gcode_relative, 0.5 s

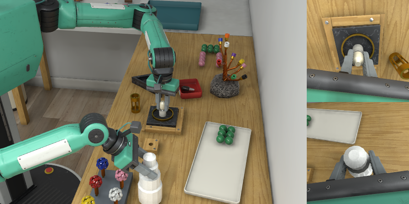R 778 -30 136, 56 43 -71, 61 -79 0, 48. L 587 306 70, 0 0 -100, -97 -22 0, 20. Camera 1240 -658 924, -48 66 -58, 82 58 -1

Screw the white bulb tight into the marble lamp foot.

T1 G91 G1 X0.0 Y0.0 Z0.0 A0.0 B0.0 C0.0 S37.2
T2 G91 G1 X-0.1 Y0.0 Z-0.7 A-0.1 B-0.1 C-58.9 S11.5
